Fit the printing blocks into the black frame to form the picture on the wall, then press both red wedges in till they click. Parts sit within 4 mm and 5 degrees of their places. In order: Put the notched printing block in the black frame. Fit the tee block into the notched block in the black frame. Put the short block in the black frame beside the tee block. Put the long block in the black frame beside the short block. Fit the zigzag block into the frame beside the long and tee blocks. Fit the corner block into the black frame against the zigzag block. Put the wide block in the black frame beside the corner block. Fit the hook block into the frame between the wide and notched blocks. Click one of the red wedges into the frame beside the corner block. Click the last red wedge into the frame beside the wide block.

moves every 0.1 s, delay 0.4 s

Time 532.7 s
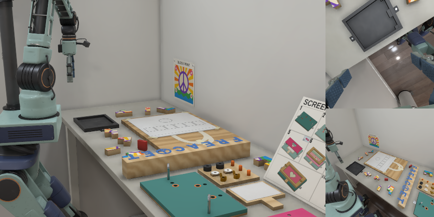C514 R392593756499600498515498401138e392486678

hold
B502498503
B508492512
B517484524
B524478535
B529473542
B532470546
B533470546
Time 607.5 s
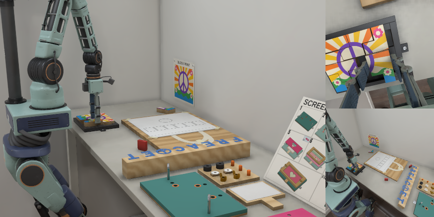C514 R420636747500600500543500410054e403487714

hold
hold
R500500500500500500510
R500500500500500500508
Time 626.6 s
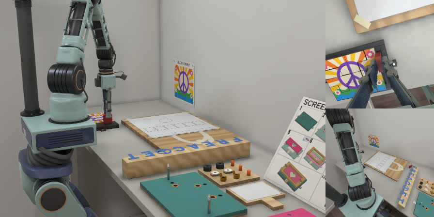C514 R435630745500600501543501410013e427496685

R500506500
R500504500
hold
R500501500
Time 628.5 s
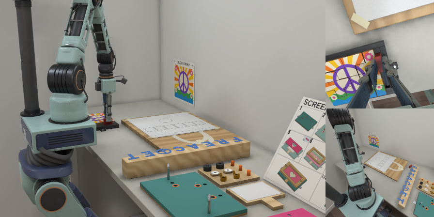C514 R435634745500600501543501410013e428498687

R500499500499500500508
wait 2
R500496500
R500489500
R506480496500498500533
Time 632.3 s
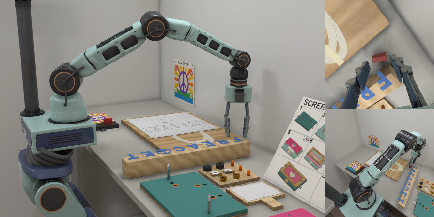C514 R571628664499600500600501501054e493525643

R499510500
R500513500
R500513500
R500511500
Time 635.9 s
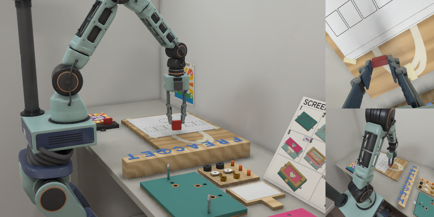C514 R507622695500600500598499519039e457493653

R440500530500495501500
R442500529500495501500
R441500529501495501500
R442500529501495501500
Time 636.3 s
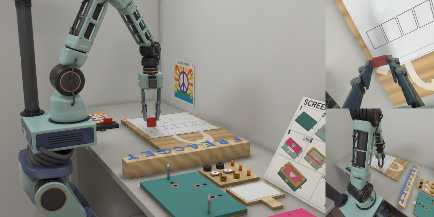C514 R483622706500600500597500525039e449490656

R441499530500495501500
R440500530500495501500
R442501529501495500500
R444502528501495500500
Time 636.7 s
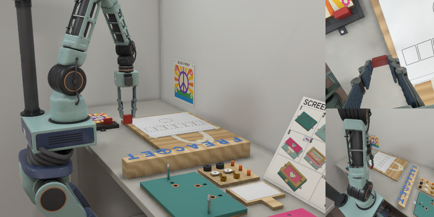C514 R454622720500600500594500534039e439488662

R451505524501496501500
R467509516
R484511508500498501500
R495507503
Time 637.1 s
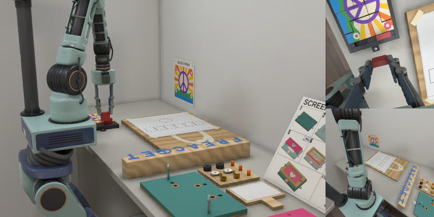C514 R431622731501600500592499540039e434489669

R500502501
R501500500
hold
hold
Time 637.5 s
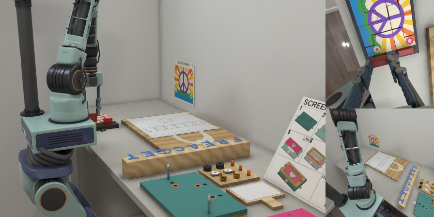C514 R418626737500600500590500543039e431492678

R501501500
R501503500
R500504500
R500505499
R500505499
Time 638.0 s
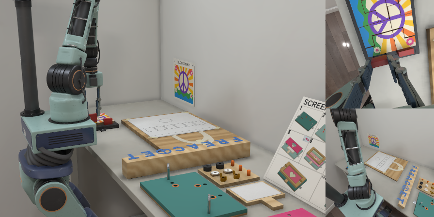C514 R418626737500600500590500543039e432493678

R500506500
R500506500
R500506500
R499505500
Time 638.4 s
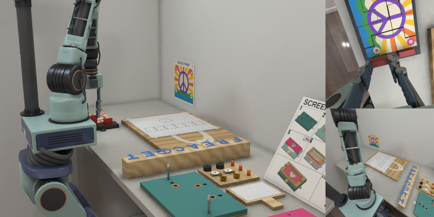C514 R418628736500600500590500543039e432493679

R499505500
R500506500
R501506500
R500505500
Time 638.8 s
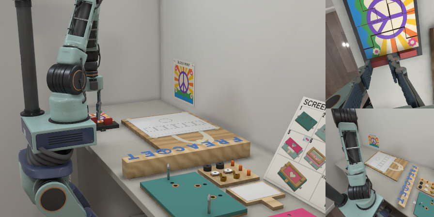C514 R418631737500600500590500543039e432494681

R500503500
hold
hold
R500504500
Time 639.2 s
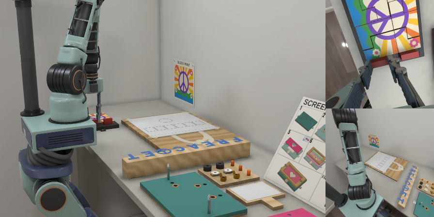C514 R418633737500600500590500543039e432495683

R500507500
R500508500
R500510500
hold
hold
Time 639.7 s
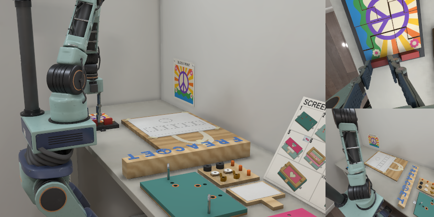C514 R418634737500600500590500543039e432496683

R500506500
R500502500
R500501500500501500500
R500499500
hold
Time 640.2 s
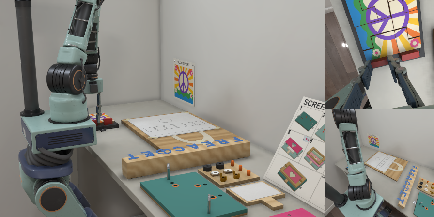C514 R418634737500600500590500543039e432496683

hold
R500499500500501500510
R500499500500500500508
hold
hold
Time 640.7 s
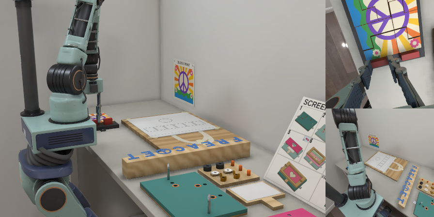C514 R418634737500600500590500543039e432496683

R500496500
R500489500
R500479505500501500533
R498467514
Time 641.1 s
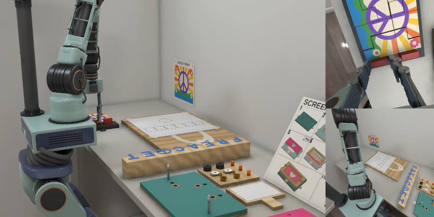C514 R418633737500600501590500544047e432495683

R496463524
R495464533
R495473532
R497483523
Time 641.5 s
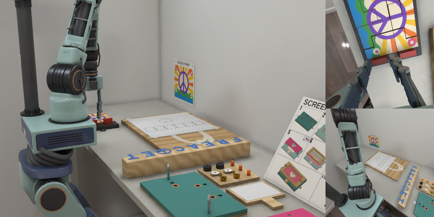C514 R418626738500600501591500543055e431492678

R498491513
hold
hold
R501501500
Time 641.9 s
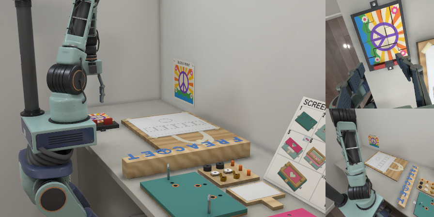C514 R416612751500600500590500543080e431493680

hold
hold
hold
hold
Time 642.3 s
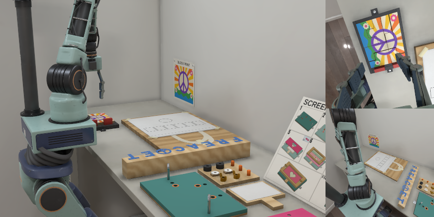C514 R415611753500600500590500543080e431494680

hold
hold
hold
hold
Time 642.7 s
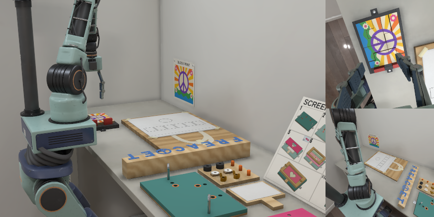C514 R416611753500600500590500543080e431494680

hold
hold
hold
hold
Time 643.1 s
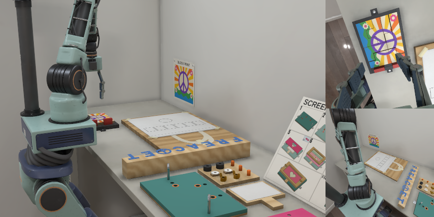C514 R416611753500600500590500543080e431494680

done
